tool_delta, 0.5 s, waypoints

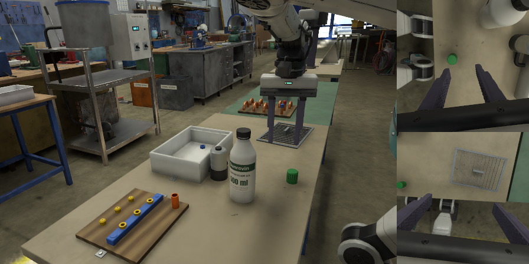R 346 135 889, 0 100 0, 54 0 84, 128. L 212 285 649, 0 100 0, -96 0 28, 53. Base. Camera 409, -2 37 93, 100 5 0

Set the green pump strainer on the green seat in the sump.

R500500500 L506470563500500438500 B500500500
